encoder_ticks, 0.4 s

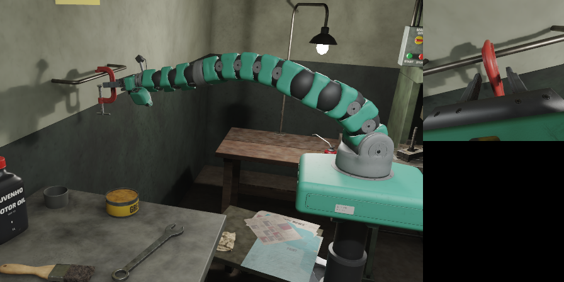R joints -107 23 21 9 105 6 56, 199 934 1216, 7 98 -16, 100 -7 1, 54. Torso joints 450. Camera -1177 220 1526, 92 20 -33, 23 -97 5
833,2312,2291,2145,3241,2114,2691,54,450

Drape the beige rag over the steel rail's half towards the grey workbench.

722,2280,2382,2159,3201,2118,2595,85,450
